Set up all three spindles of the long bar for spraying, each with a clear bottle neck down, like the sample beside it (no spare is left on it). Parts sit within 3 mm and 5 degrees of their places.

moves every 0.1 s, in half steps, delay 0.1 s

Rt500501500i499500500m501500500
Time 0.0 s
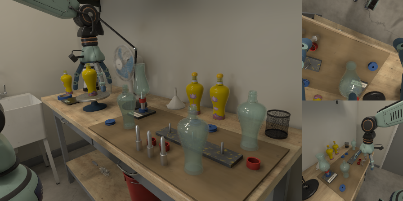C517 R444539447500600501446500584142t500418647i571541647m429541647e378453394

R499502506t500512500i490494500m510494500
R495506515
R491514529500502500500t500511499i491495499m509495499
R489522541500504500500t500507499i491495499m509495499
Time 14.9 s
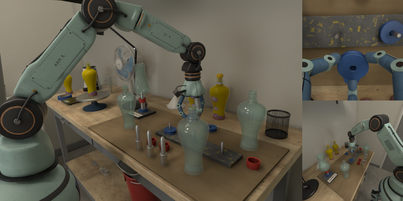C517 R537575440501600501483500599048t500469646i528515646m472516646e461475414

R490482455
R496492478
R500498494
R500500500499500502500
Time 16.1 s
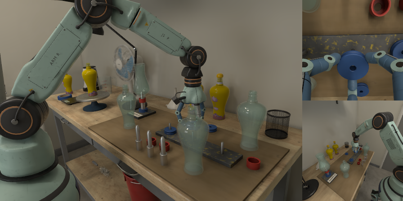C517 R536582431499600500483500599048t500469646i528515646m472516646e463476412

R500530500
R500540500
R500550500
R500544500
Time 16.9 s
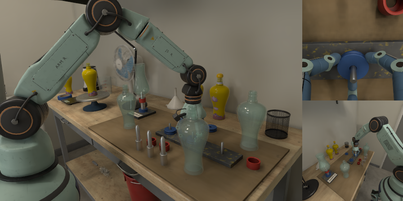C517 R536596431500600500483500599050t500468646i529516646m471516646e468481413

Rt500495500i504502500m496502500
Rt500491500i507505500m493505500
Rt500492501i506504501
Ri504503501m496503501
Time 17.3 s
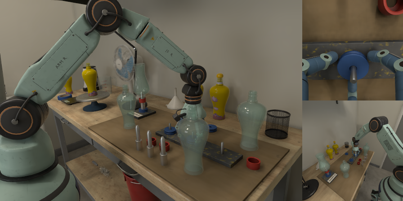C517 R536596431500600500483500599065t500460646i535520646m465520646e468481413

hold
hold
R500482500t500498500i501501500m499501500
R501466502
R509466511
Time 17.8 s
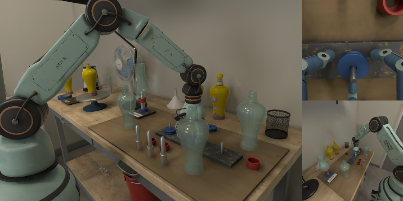C517 R536594431500600500483500599069t500458647i537521647m463521647e467481413

R522476523500498500500i501501500m499500500
R541482546500494500500
R554486564500492500500
R559496574500490500500
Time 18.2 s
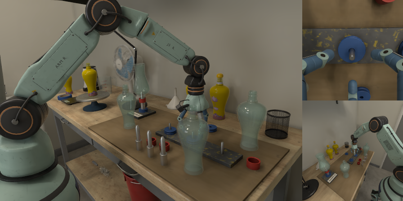C517 R542588438500600500480500598071t500456647i538522647m462522647e470485417

R561504577500488500500
R559510576501488498500
R555512573501490498500
R545512557501494498500
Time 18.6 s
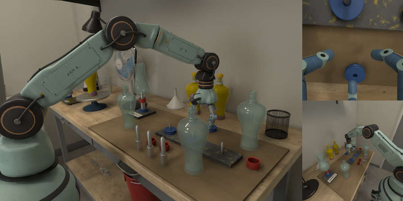C517 R555589455499600499472500596072t500456647i538522647m462522647e479502425

R532512539
R517506520
hold
hold
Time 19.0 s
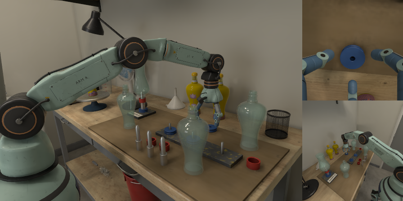C517 R561591462500600499470500596072t500456647i538522647m462522647e482511428

hold
R500520500
R500538500t500506500i495497500m505497500
R500540500t500512500i490494500m511494500
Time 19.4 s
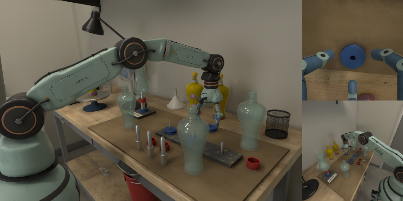C517 R560594462500600500470500596071t500456647i538522647m462522647e483512428

R500530500t500512500i490494500
R498518499t500502500i498499500m502499500
Rt500506498i492495497m508495497
Rt500513496i483490494m517490494
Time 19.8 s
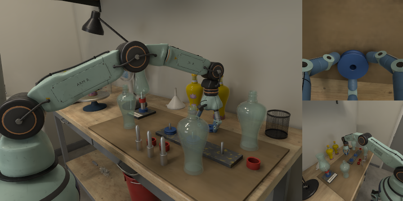C517 R560599462500600500470500596053t500466647i530517647m470517647e483513428

Rt500521492i474485488m526485488
Rt500520493
Ri476487489
R501498498
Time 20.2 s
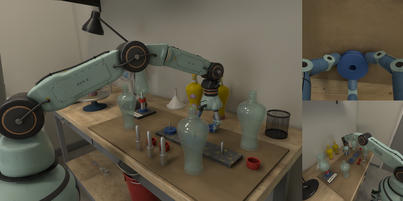C517 R560599462500600500470500596047t500469646i528515646m473516646e483513428

R501486496m523486489
R499474489
R495466467502496501500
R493462441502490501500
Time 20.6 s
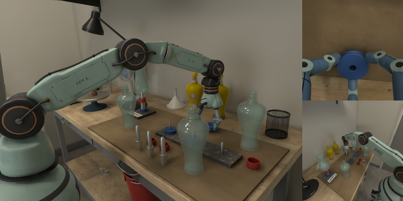C517 R560595460500600500470500595047t500469646i528516646m473516646e483511427

R490460422500486500500
R489458411500480500500
R489458405500476500500
R488460402499476502500
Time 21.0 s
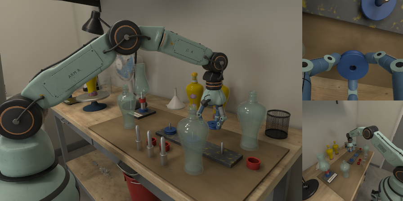C517 R558585440501600501456499590047t500469646i528516646m473516646e478495416

R489460405499478502500
R492460408500478500500
R497460407498478499500
R500462410498480501500
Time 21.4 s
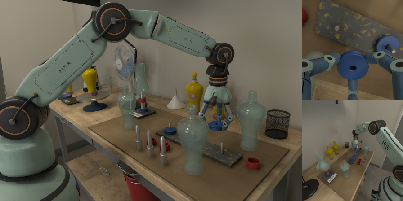C517 R556577419501600501441500581047t500469646i528516646m473516646e474486407

R500472429499486502500
R501482448
R499492475
hold
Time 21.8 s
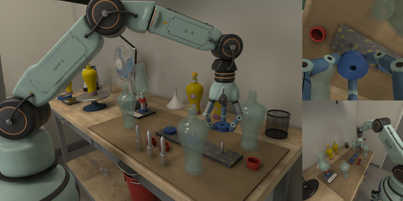C517 R556572407500600501436499577047t500469646i528516646m473516646e473484401

R502500501
hold
R500506500
R502530501
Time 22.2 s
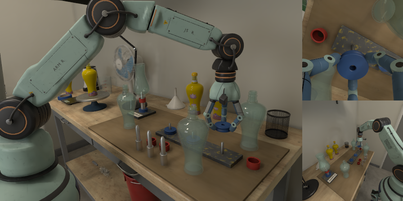C517 R556573407500600501436499577047t500469646i528516646m473516646e473484402

R504556501
R502556501
R500542500
R500532500
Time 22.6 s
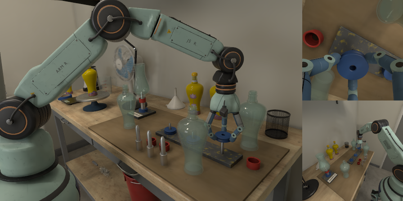C517 R557584407499600501437499577047t500469646i528516646m473516646e476488402

R500530500
R500540500
R502552501
R502542501
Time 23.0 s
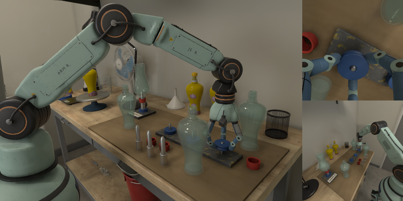C517 R556592407499600501437499577047t500469646i528516646m473516646e479491402

R501526498t500514495i481490493m517488493
R501512498t500505498i493497498m506496498
Rt500499500i501500500m499501500
R502502501t500497500i503501500m498501500
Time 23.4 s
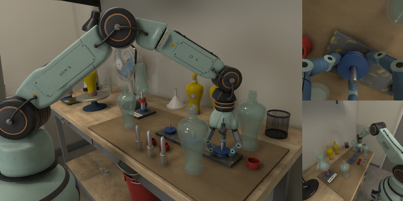C517 R556596407500600501437499577049t500469646i528517646m472517646e480492402

Rt500495500i504502500m496502500
Rt500490500i508504500m492504500
Ri508504500m490504500
Rt500494501i508504501m491504501
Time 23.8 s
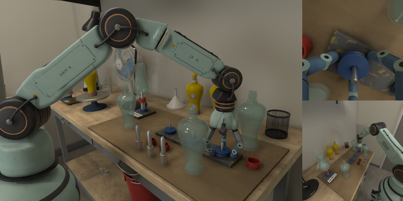C517 R557596407500600501437499577064t500460646i535520646m466520646e480492402

Rt500498501i503502501m493503501
hold
hold
Rt500504499i495497499m505497499
Rt500506499i492495499m509495499
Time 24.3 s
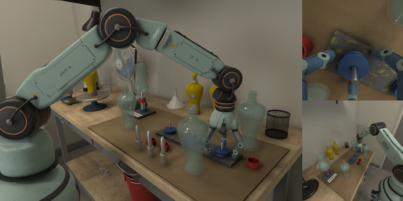C517 R557596407500600501437499577071t500459647i537522647m461522647e480492402

hold
Rt500497501i502501501m500501501
R500496500t500495501m496503501
R500478500t500494501m495503501
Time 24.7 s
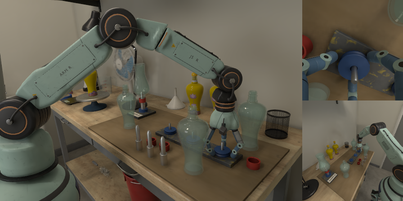C517 R557596407500600501437499577063t500460647i534520647m466520647e480492402

R499456504t500506500i494497500m505497500
R494436519500502500500t500512500i489494500m510494500
R485428537500506500500t500512500i489494500m511494500
R469428549500514500500t500508500i496498500m507496500
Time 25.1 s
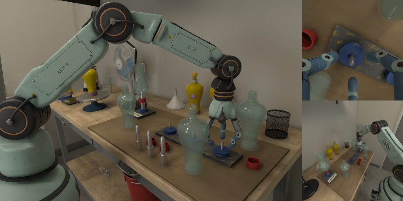C517 R555583411500600501438499579048t500468647i527516647m472516647e475487404

R453436551500518500500t500506498i492495497m507496497
R435448543500518500500t500505500i496498500m504497500
R419456534499518502500t500506498i491495497m508495497
R410468521499518502500t500501501i500500501m501499501
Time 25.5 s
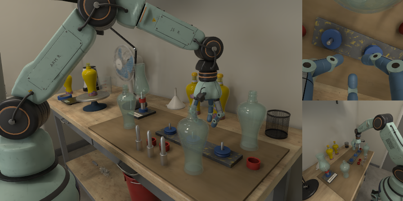C517 R542571421501600501450500586034t500475646i521512646m479512646e462474407

R405480509499518502500t500505499i493496498m506497498
R402488500500520500500t500499501i503501501m498501502
R402492493500518500500i502501501m498501501
R400496487499516502500
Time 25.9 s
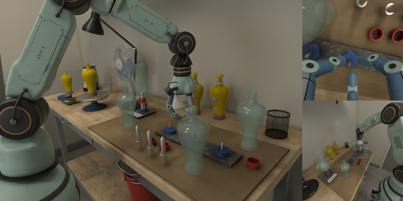C517 R523568422501600500461500592029t500477646i519511645m481511646e449466406

R401500483499514502500
R404504480499510502500
R411506477499506502500
R429508481499504502500
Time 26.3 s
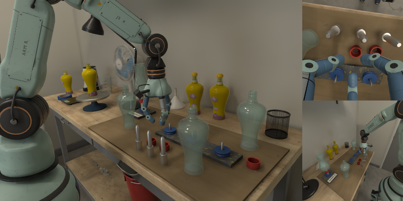C517 R500568418501600500470500595033t500476646i521512647m479512646e428456402

R450508485
R475506493
hold
hold
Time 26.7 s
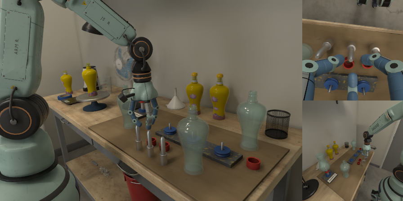C517 R493570416501600500471500596033t500476646i521512647m479512646e424455401

hold
R506506500499500502500
R511514499
R508530500
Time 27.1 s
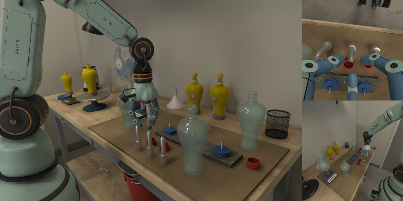C517 R494571416500600500471500596033t500476646i521512647m479512646e426456402

R504544501t500505500i496498500m504498500
R500550500
R500546500t500505500i495497500
R500532500t500505500i495497500m504498500
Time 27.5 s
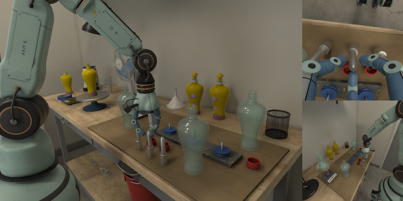C517 R494581416500600500471500596025t500480646i518510647m482511646e433458403

R500518500t500505500i496497500m504498500
R498508499t500505500i495497500m504498500
Rt500505500i495497500m504498500
Rt500505500i495497500m504497500
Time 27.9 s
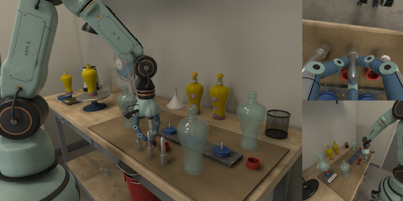C517 R494583416500600500471500596015t500486647i513507647m486508646e435458404

Rt500499500i500500499m504497500
R500496500t500504498i494496497m505497498
R500480500t500511494i485491491m513492492
R501462502t500515493i482490490m515492490
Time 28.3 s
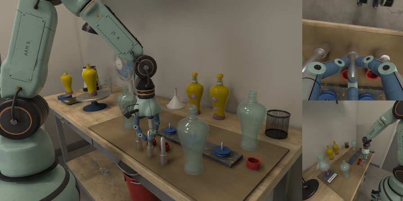C517 R494582416500600500471500596012t500486647i512506647m488507647e433458403

R509456517t500514493
R518460537t500514492i483490489m516491490
R532460562t500515491i481489487m518489488
R543456580t500517490i479487485m520488486
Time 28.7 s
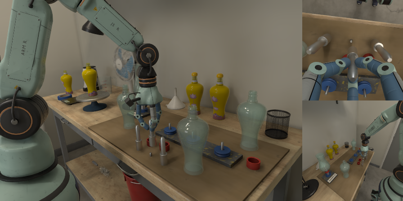C517 R497574421500600499471501596010t500488646i511507646m488507646e431457403

R548458590t500518490i477486484m522487485
R550460590
R550462590
R549464588502500499500
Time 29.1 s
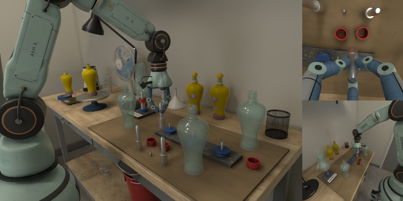C517 R509563443500600499471501596010t500488646i511506646m488507646e439461411

R539472570
R527482548
R515492525
hold
